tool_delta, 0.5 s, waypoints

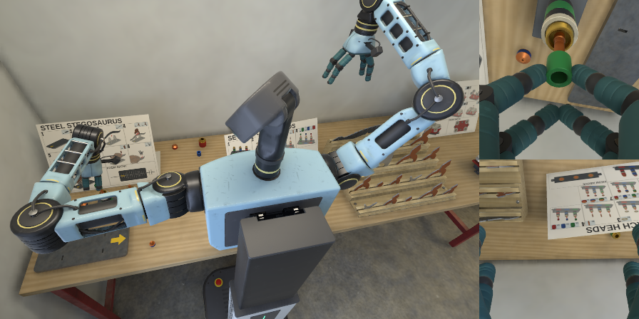R 363 390 739, 0 100 0, -98 0 -21, 112, tips 19 -66 131, 19 66 131, -19 66 131, -19 -66 131. L -494 744 535, -26 96 -13, 46 1 -89, 15, tips 19 15 131, 19 -16 131, -19 -6 128, -19 6 128. Base. Camera 922, 3 74 68, 100 -5 0

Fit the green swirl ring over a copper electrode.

R500500500 L506500513500500500485t500491497i500515494m500505498r500495498 B500500500
